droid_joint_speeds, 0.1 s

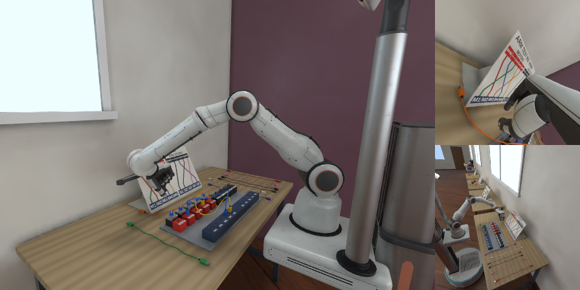R joints -27 44 82 144 -86 -59, 710 106 123, -8 -44 -90, 70 -66 26, 9, tips 21 45 177, 22 89 178, 9 61 105, -14 57 94, -30 55 85. Torso joints 520. Base. Camera 3 759 533, 52 -83 -19, -85 -53 2

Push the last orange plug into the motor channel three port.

[0.02, -0.02, 0.03, -0.01, 0.03, -0.01, 0.94, 0.000, 0.000, 0.000, 0.000, 0.000, 0.000, 0.000, 0.000, 0.000, 0.000, 0.000, 0.000, 0.000, 0.000, 0.000, 0.000, -0.008, 0.171, 0.01]
